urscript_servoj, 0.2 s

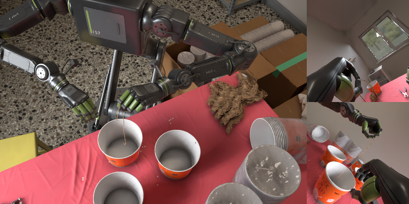R joints 76 42 -91 123 -140 23 -144, 410 50 208, 24 48 -85, 30 80 53, 30, tips 15 24 124, 21 69 125, 4 69 125, -12 70 121, -28 71 110. L joints 6 80 -2 134 44 -10 41, 453 200 366, 65 -51 -57, -45 34 -82, 0, tips 18 -41 107, 19 -51 108, 7 -45 63, -11 -43 56, -22 -42 51. Torso joints 378. Camera 902 441 1154, -54 -16 -83, -30 95 1
servoj([1.3348, 0.7397, -1.5818, 2.1475, -2.4385, 0.4001, -2.5118]) # right
rq_move(175) # right
set_thumb([0.015, 0.024, 0.124]) # right
set_index([0.021, 0.069, 0.125]) # right
set_middle([0.004, 0.069, 0.125]) # right
set_ring([-0.012, 0.070, 0.121]) # right
set_little([-0.028, 0.071, 0.110]) # right
servoj([0.1069, 1.3911, -0.0357, 2.3337, 0.7765, -0.1734, 0.7085]) # left
rq_move(255) # left
set_thumb([0.018, -0.041, 0.107]) # left
set_index([0.019, -0.051, 0.108]) # left
set_middle([0.007, -0.045, 0.063]) # left
set_ring([-0.011, -0.043, 0.056]) # left
set_little([-0.022, -0.042, 0.051]) # left
set_torso([0.378])

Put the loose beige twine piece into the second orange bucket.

set_index([0.021, 0.070, 0.126]) # right
set_middle([0.004, 0.068, 0.125]) # right
set_little([-0.028, 0.072, 0.110]) # right
servoj([0.0912, 1.4030, -0.1099, 2.3215, 0.7590, -0.1688, 0.6761]) # left
set_thumb([0.019, -0.046, 0.104]) # left
set_index([0.020, -0.045, 0.105]) # left
set_ring([-0.011, -0.044, 0.055]) # left
set_little([-0.021, -0.041, 0.051]) # left
